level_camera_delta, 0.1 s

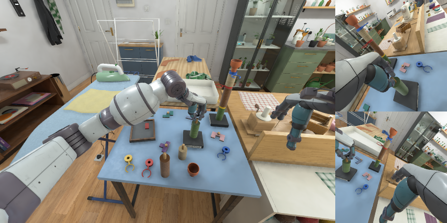R 391 319 320, 0 100 0, 31 0 95, 119, tips 21 -14 152, 30 130 154, 6 130 155. L 143 447 525, 6 100 2, -85 6 -53, 0, tips 23 -54 151, 34 -80 155, 9 -64 152. Head 18 38. Camera 1389, 0 61 79, 100 0 0

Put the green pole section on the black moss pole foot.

R500501500 L497500500499500502500t500494498i499505499m500501500
